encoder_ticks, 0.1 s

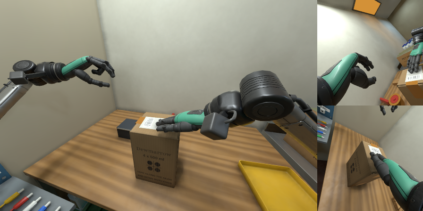R joints 74 44 -39 132 71 -91 32, 415 -60 206, 8 6 -99, 74 66 11, 30, tips 56 104 74, 27 144 97, 5 155 101, -18 144 99, -40 122 85. L joints 75 51 -27 81 135 -65 -50, 567 194 374, 26 -78 -57, -17 55 -82, 26, tips 15 -26 125, 24 -67 125, 6 -67 125, -10 -40 65, -21 -39 60. Torso joints 205. Base. Head 1 13. Camera 172 1 438, 92 2 -40, 2 -100 0
2895,2550,1599,3555,2857,1016,2414,30,56,104,74,27,144,97,5,155,101,-18,144,99,-40,122,85,2902,2628,1736,2972,3587,1305,1482,26,15,-26,125,24,-67,125,6,-67,125,-10,-40,65,-21,-39,60,205,0,0,2048,2061,2201

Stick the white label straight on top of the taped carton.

2906,2538,1586,3536,2871,996,2410,27,55,104,75,27,144,97,6,148,105,-18,147,93,-39,122,85,2903,2626,1735,2968,3587,1304,1481,26,15,-25,125,24,-67,125,6,-67,125,-10,-41,65,-21,-39,60,205,0,0,2048,2061,2201
